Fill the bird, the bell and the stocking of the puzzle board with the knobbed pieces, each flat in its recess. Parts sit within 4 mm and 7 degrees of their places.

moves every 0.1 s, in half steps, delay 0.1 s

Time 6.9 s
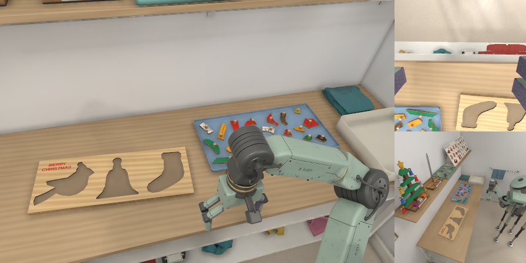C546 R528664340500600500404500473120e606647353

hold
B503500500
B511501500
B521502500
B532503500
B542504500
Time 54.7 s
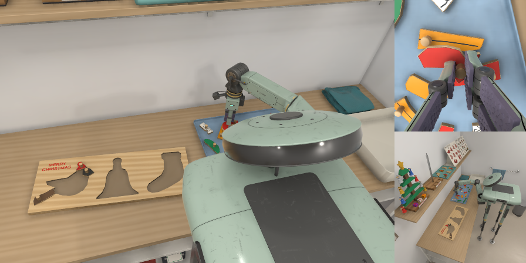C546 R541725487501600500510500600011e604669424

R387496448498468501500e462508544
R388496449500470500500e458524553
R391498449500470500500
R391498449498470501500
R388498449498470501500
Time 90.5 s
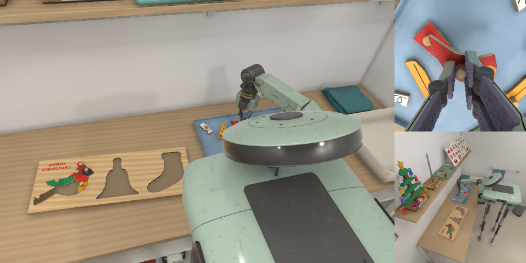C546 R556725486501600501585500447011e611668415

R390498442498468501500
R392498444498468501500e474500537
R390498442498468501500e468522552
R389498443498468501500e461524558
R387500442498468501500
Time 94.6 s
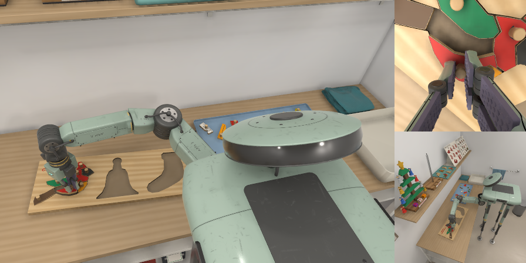C546 R398732402500600500552500585011e483678433

R500512500
R502510499500498500500
R504506499500496500500
R503504500500496500500
hold
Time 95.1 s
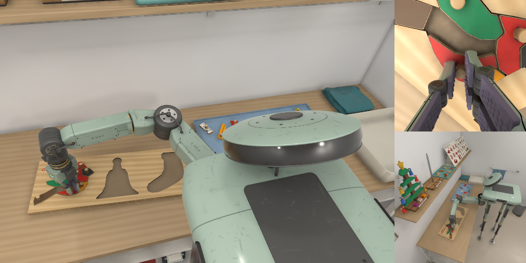C546 R398735402500600500550500586011e483679434

R500500500
hold
R500498500500500500510
R500500500500500500508
hold
hold
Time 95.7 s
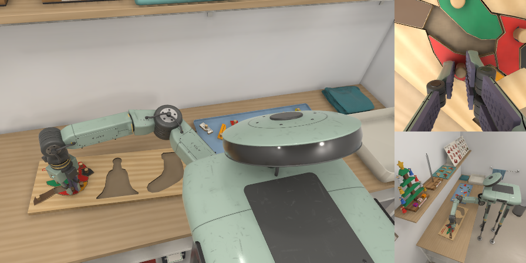C546 R398735402500600500550500587019e483679434

R500498500
R500484500
R500468500
R504466502
R510476505500504500500
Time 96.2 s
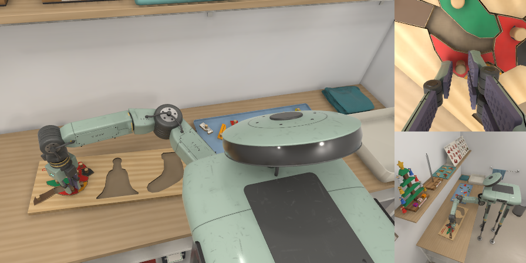C546 R399730402500600500550500587019e483677434

R523486514500510500500
R541494522500516500500
R564498534500524500500
R585498545500532500500
R601496555500538500500
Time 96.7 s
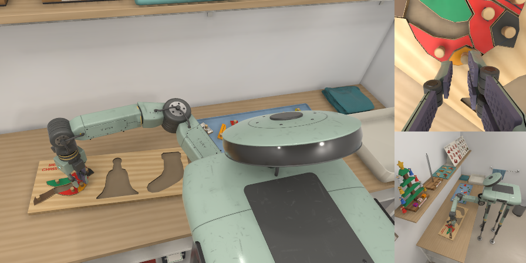C546 R410728408499600500562500578019e497673442

R607496558499540498500
R611496559499542498500e612490540
R612496561500544497500e618492532
R611496559500544497500
R611496559499542498500
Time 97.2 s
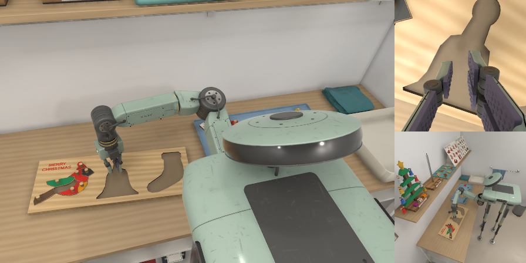C546 R442727426499600501590500545019e529670452

R612496561499542498500
R611498562499542498500
R612498561500544497500
R612498561500544497500e618502476
R611498559499542498500
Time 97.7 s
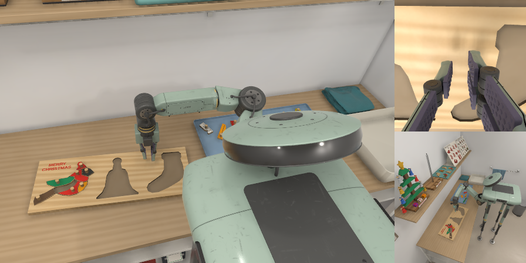C546 R473726442499600500600501506019e563668449

R612498561499542498500
R614498562500544497500
R610500561502542499500
R610500561500542500500
R611500559500542500500e577512448
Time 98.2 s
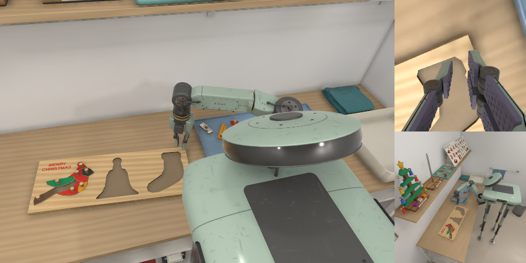C546 R503726458499600500594501466019e591670436

R614500562500544497500e568510448
R614500562500542497500e559508448
R611500559500542500500
R612502561500544500500
R610502561500542497500
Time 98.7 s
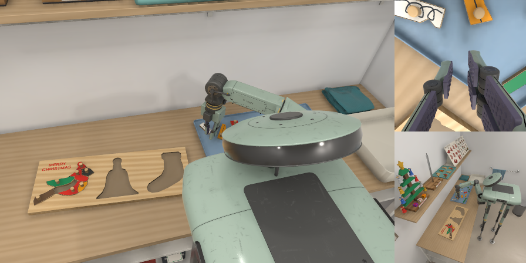C546 R531726473499600500576501435019e607673422

R612502561500542497500
R612502561502542499500
R612502561502542499500
R612504561502544499500
R608504559502542499500e506510498
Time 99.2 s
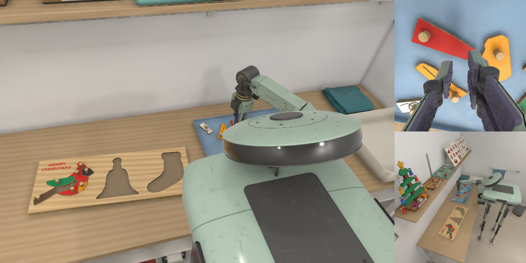C546 R565726491499600500540500408019e613673415

R610502561502542499500e501512507
R610502561502542499500
R611504562500542497500
R608504562500542497500
R604506560502540499500
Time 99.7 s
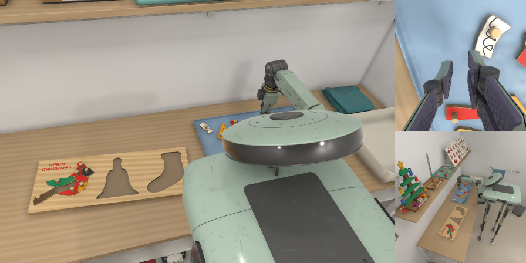C546 R593727506499600499505499400019e611676419

R598506557502538499500
R581508546502532499500
R561510536503524497500
R542512527503516497500
R522510518500510497500
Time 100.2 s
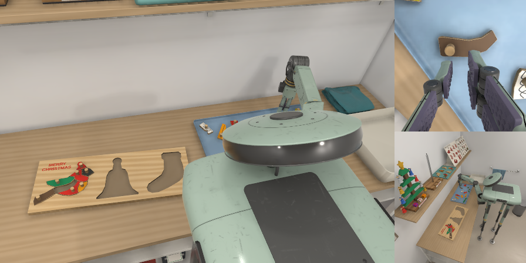C546 R616729518499600500475499403019e603680430

R508508509
hold
R498500501
hold
R498502501
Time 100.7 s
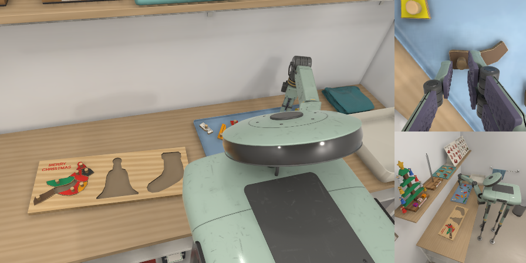C546 R617731519500600500472500404019e602681431

R500514500
R499530498
R497532500
R500522500
hold
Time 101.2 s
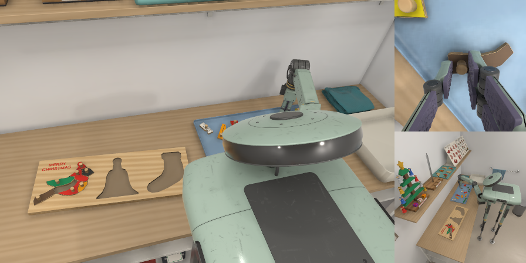C546 R617736519500600499472500404019e603683431

R500502500
R500502500
hold
R500502500501500502489
hold
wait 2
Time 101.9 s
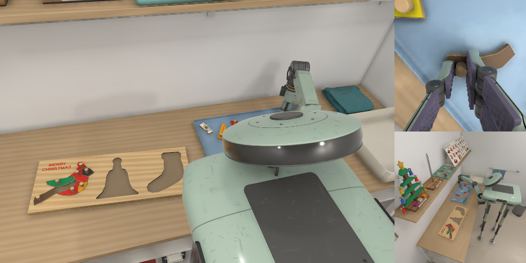C546 R617736519499600500472500404012e604684430

hold
R501486502
R500468500
R496458498
R490460495499498498500
